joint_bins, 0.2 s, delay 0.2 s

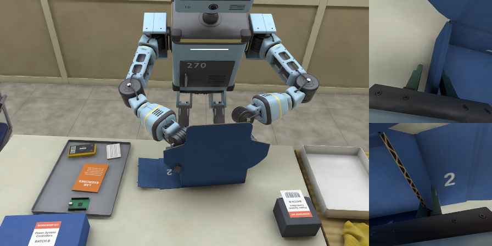R joints 97 19 -82 65 83 -95 41, 546 -135 19, -27 -1 -96, 8 -100 -1, 2. L joints 99 29 -91 98 54 -78 78, 554 119 32, 33 2 -94, 8 -100 0, 36. Torso joints 400. Base. Camera 1419 -144 934, -78 2 -62, 2 100 1

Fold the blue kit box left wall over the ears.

128 128 128 128 128 128 128 1 128 128 128 128 128 128 128 1 128 128 128 128
